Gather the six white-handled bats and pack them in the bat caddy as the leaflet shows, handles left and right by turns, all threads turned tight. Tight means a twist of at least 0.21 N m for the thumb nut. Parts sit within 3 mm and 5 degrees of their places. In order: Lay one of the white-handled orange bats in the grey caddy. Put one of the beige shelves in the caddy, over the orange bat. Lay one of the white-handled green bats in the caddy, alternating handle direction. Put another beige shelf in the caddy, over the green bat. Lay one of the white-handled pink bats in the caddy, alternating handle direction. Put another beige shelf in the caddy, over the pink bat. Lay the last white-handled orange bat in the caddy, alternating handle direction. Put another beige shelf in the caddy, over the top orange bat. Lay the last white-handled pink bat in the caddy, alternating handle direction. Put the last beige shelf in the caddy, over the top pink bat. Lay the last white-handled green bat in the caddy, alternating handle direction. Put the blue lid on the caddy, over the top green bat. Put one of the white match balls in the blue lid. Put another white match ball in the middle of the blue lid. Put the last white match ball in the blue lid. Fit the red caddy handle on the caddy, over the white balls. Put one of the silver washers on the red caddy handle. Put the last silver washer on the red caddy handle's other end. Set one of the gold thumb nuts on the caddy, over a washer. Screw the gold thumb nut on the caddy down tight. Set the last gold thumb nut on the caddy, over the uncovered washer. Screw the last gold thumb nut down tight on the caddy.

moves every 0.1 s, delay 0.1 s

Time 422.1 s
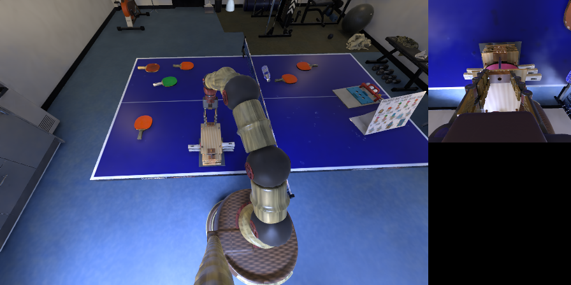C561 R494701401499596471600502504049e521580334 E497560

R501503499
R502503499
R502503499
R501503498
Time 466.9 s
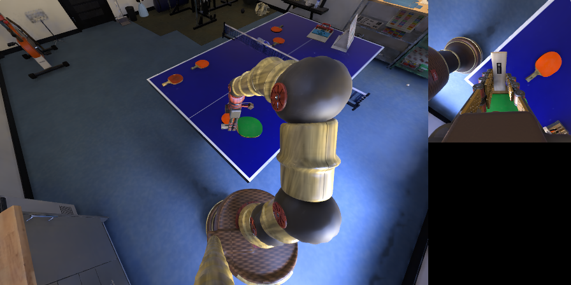C560 R526678378501600499495501600029e539545296 E497560

B490438579
B490440576
B490442573
B490445569
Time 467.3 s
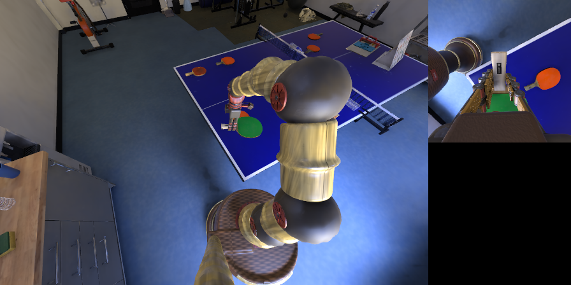C560 R526678378501600499495501600029e539545296 E497560

B490448565
B491452561
B492456556
B492460550
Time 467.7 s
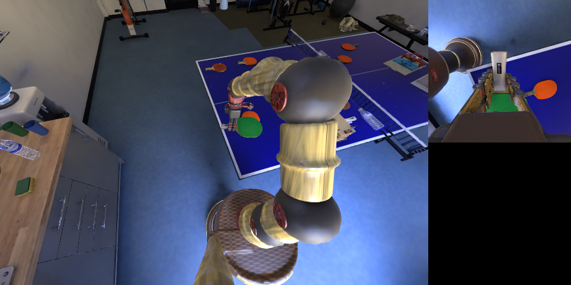C560 R525678378501600499495501600029e539545296 E497560

B493465544
B494470539
B495474533
B495479526
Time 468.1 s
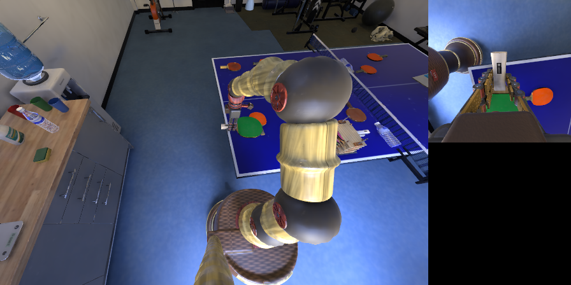C560 R525678378500600499495501600029e539545296 E497560

B496485520
B498490513
B499495506
hold
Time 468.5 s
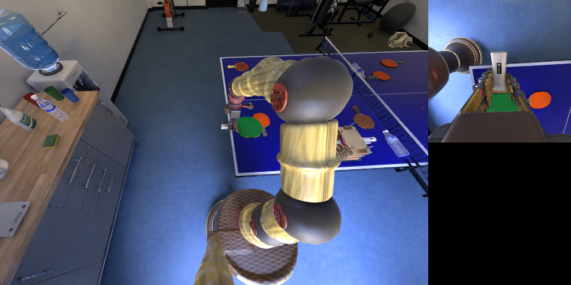C560 R525678378500600499495501600029e539545296 E497560

hold
hold
hold
hold
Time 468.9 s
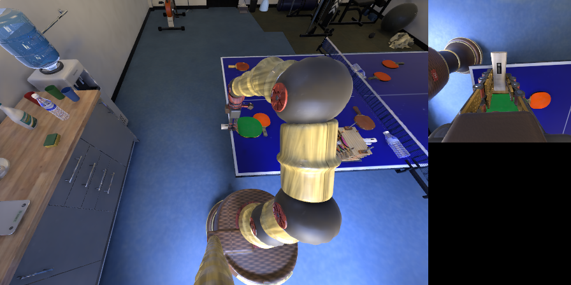C560 R526678378501600499495501600029e540545295 E497560

hold
hold
hold
B500498500
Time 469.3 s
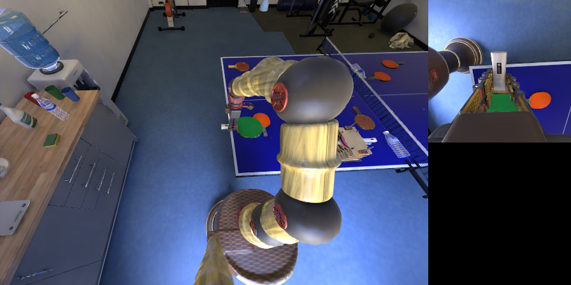C560 R526678378500600499495501600029e539545295 E497560

B500494500
B500488500
B499482500
B499477500
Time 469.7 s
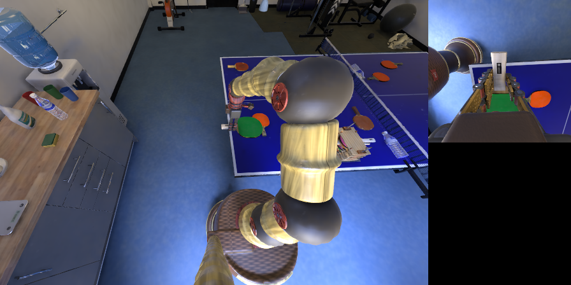C560 R527678378501600499495501600029e540544295 E497560

B500472500
B500466500
B499461500
B499456500
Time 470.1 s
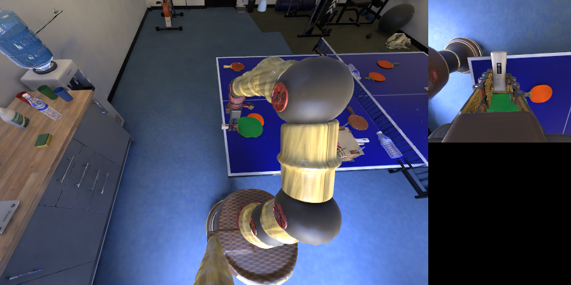C560 R526678378501600499495501600029e538544295 E497560

B499452500
B499447500
B499443500
B498440500
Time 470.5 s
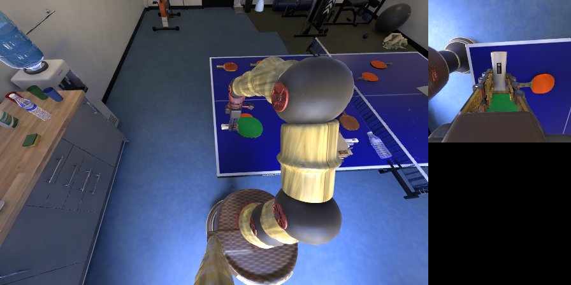C560 R526678378501600499495501600029e537544295 E497560

B498437500
B499434500
B499431500
B498429500
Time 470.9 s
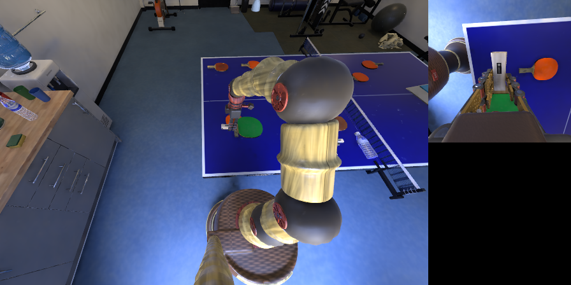C560 R526678378500600499495501600029e536544295 E497560

B498428500
B498427500
B498426500
B499425499
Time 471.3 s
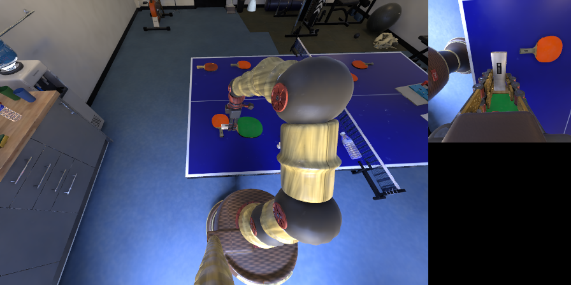C560 R526678378500600499495501600029e536544295 E497560

B499425499
B498426500
B498428500
B499430500
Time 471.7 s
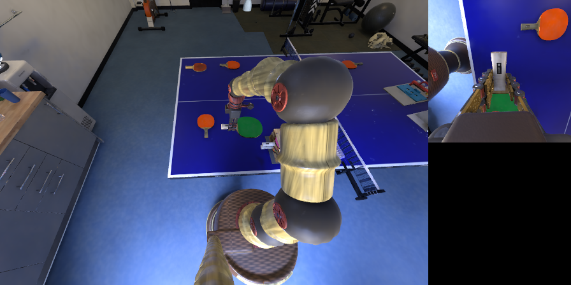C561 R526678378500600499495501600029e535545295 E497560

B499431500
B498433500
B498436500
B499439500
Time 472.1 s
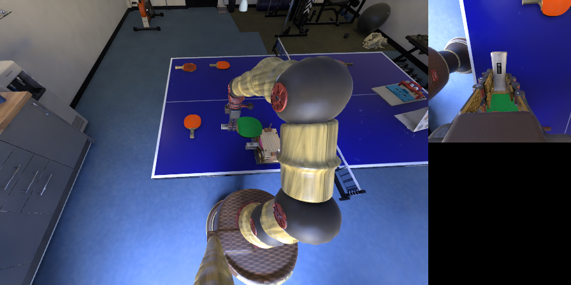C560 R525678378500600499495501600029e536545295 E497560

B499443500
B499447500
B499451500
B499456500
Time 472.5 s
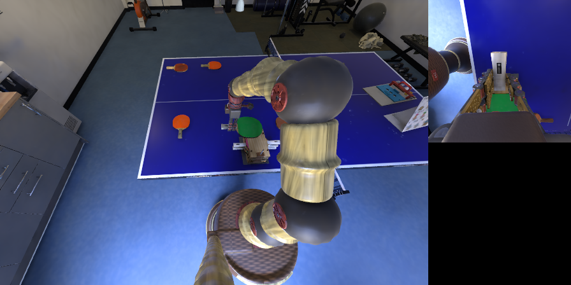C560 R525678378500600499495501600029e536545295 E497560

B499461500
B499465500
B499470500
B499476500
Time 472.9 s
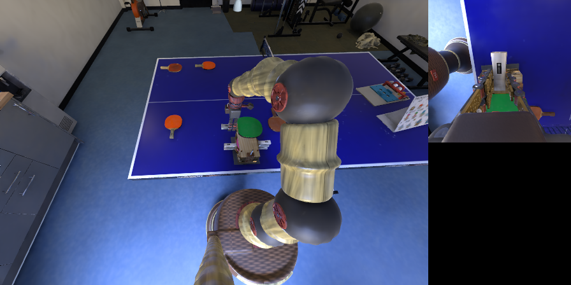C560 R525678378500600499495501600029e537545295 E497560

B500482500
B500487500
B500493500
hold
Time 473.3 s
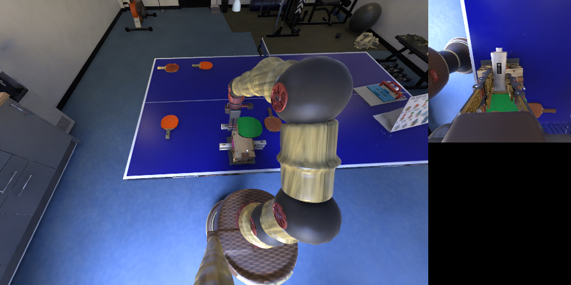C560 R525678378500600499495501600029e538545295 E497560

hold
R499501498
R500506499500500499500
R501512499500500498500
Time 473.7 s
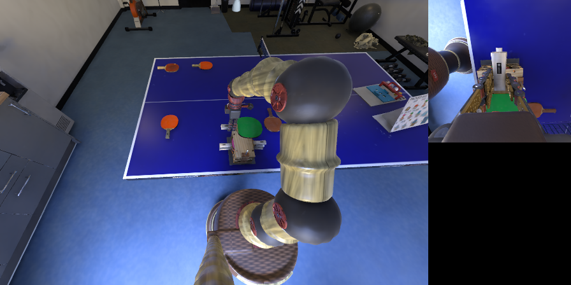C560 R525679378501600499495501600029e540545296 E497560

R501516499501499498500
R500522498501499498500
R499528497501499497500
R499534497501499497500
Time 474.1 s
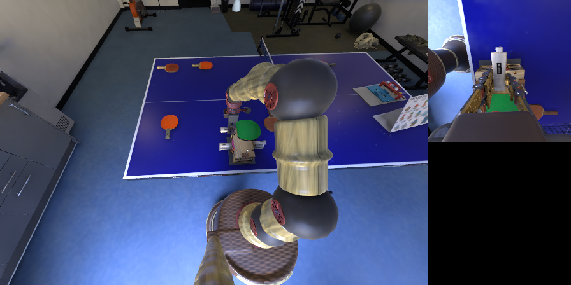C560 R525688378503600500495501600029e538548299 E497560

R499538498501499497500
R500539498
R501538499
R502534499
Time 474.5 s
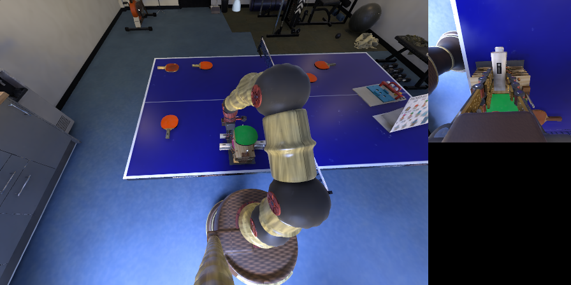C560 R524705377506600500493500600029e535555308 E497560

R501528499
R501522498
R501517498
R501511499
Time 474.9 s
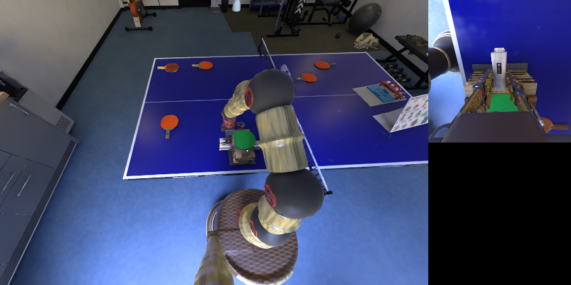C561 R524718377506600500493500600029e533562315 E497560

R501507499
R501503499
hold
hold
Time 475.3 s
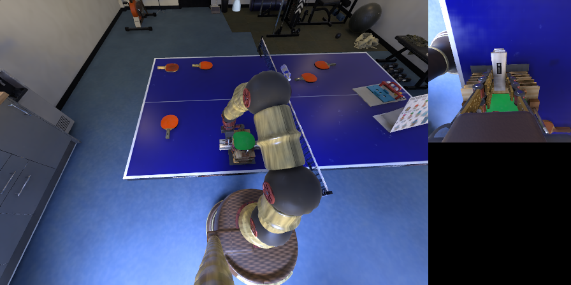C561 R524721377506600501493500600029e533565318 E497560

hold
R502500499500500499500
R503503500
R503506500
R502507499
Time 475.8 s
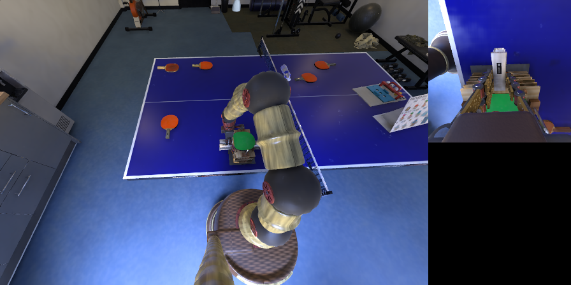C560 R525722377507600500493500600029e533566318 E497560

R501506498
R501504499
R501503499
R501502499
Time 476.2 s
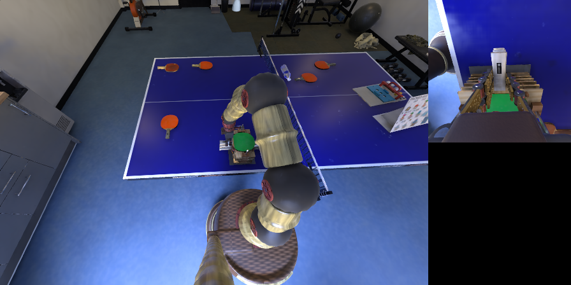C561 R525726377507600500493500600029e532568320 E497560

hold
hold
hold
R501499499500500500517
hold
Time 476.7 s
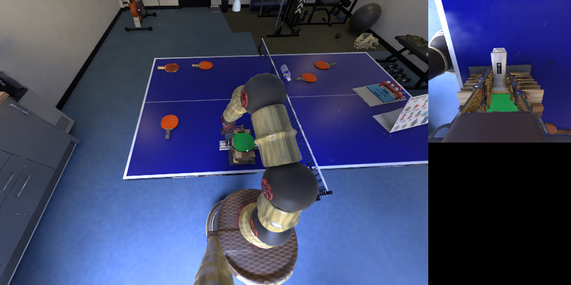C560 R525727377507600500493500600029e532569321 E497560

hold
hold
hold
hold
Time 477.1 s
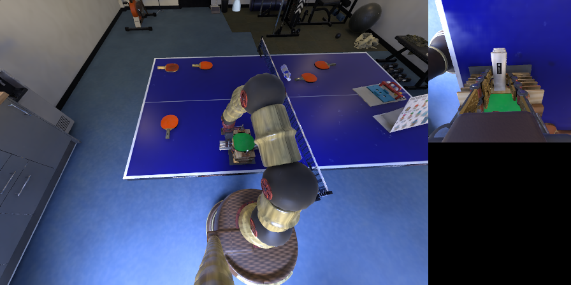C561 R525727377508600500493501600041e532569321 E497560

hold
hold
R501495500
R500488499
R500480499
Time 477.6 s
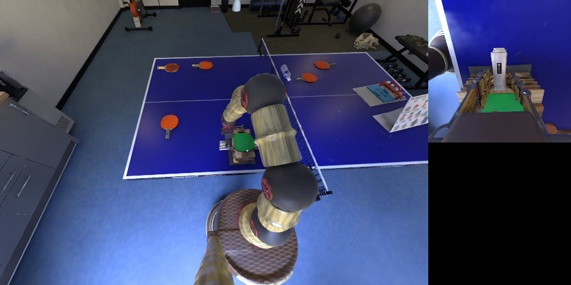C561 R525726377507600500493501600046e532569321 E497560

R500474498
R500466498
R500457499
R501449500
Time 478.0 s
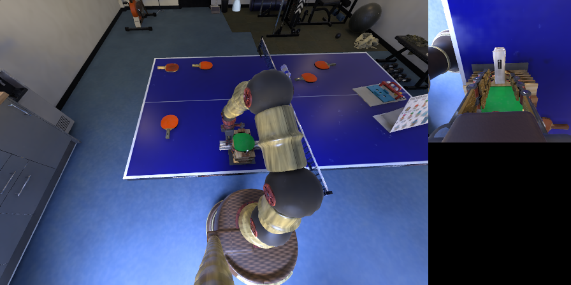C561 R525716377507600500493500600046e533562315 E497560

R502446500500501501500
R505447501500504501488
R509451502499508500500
R515461506499513500500
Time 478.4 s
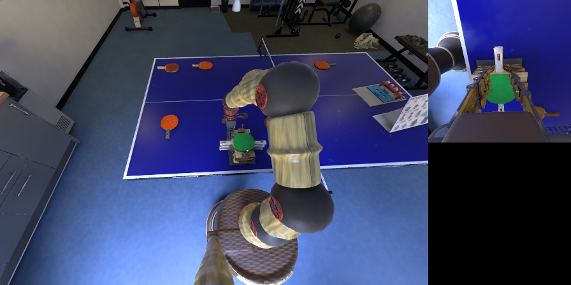C560 R525694377507600501496499600046e536551303 E497560

R521475510499520500500
R527487513499525501500
R531494515500528501500
R532496514500530500500
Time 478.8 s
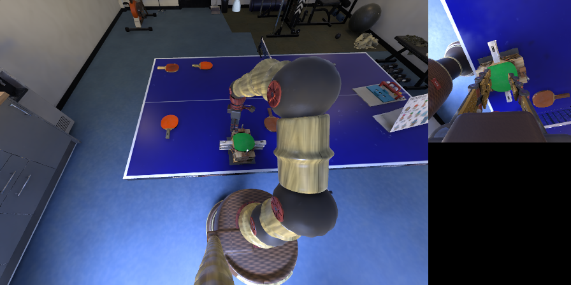C560 R533682382506600498523500597038e541548301 E497560

R532497513501531500500
R532497513501531500500
R532496514501530500500
R532497514501530500500
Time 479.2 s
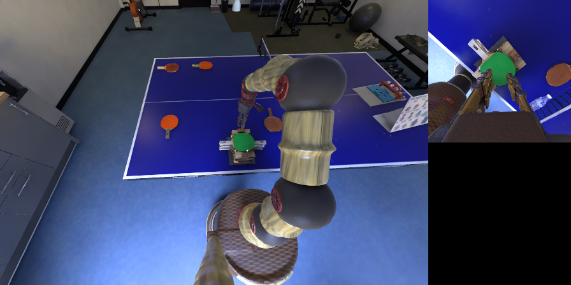C560 R546682388503600496564501577034e546550305 E497560

R532497515501530500500
R531498514501530500500
R531497514501530500500
R531497514501530500500
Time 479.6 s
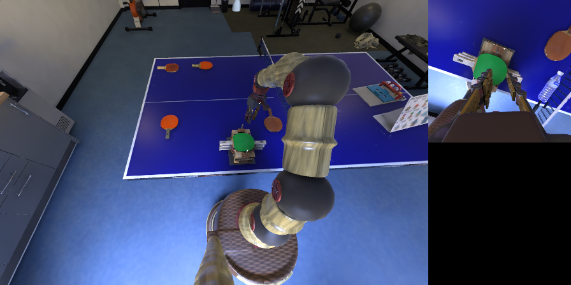C561 R559681395501600496591501541034e552552310 E497560

R532496514501530499500
R531497514501530499500
R531497514501530500500
R531498514501531500500
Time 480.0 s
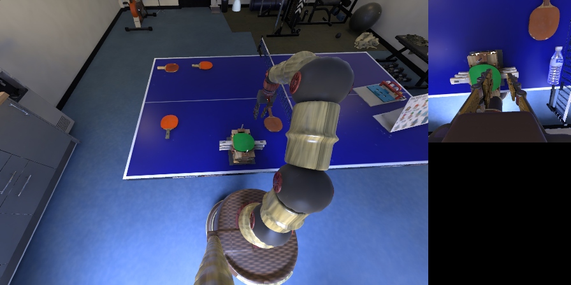C561 R573680401500600497600500496034e558556314 E497560

R531497514501531499500
R530497514501530499500
R530497514501530499500
R531497514501530499500
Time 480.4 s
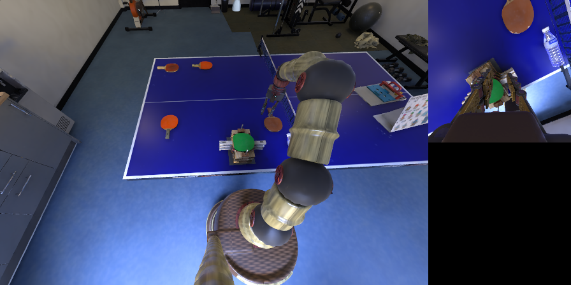C561 R586680408499600498588500452034e564560319 E497560

R531496514501530499500
R530497514501530499500
R528497514501529499500
R525497512501526499500
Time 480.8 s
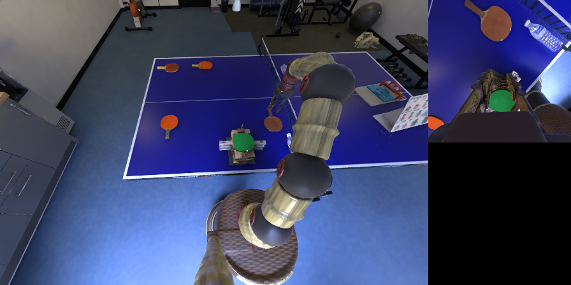C561 R599679415499600499557500418034e571565323 E497560

R521497509501521499500
R515497506501516499500
R509498503500511499500
R504498502500506499500
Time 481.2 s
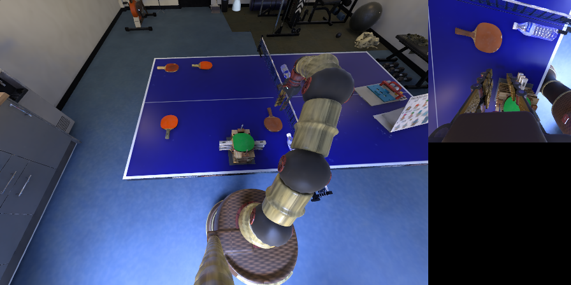C561 R609679419499600500528500404034e575570326 E497560

R501498500
hold
hold
hold
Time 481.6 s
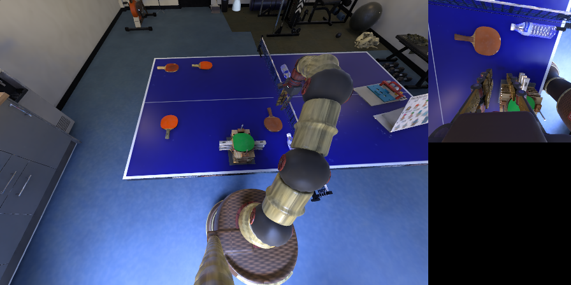C561 R611679420500600500522500403034e576571327 E497560

hold
R498498499
R497498499
hold
hold
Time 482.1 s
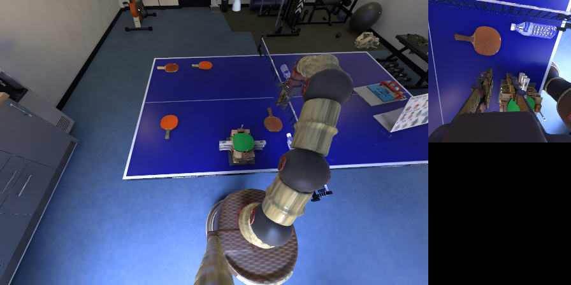C561 R610679420500600500522500403034e576570327 E497560

hold
B499498500
B497492500
B495484500
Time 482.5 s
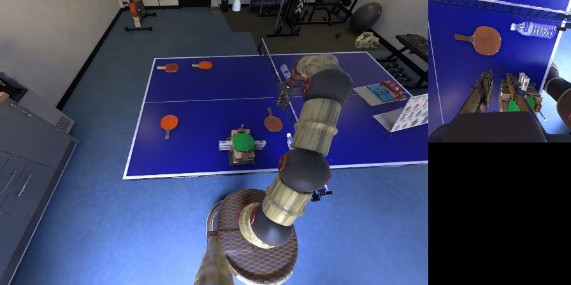C561 R610679420500600500523500403034e576570327 E497560

B492476501
B489469501
B486462500
B484456500
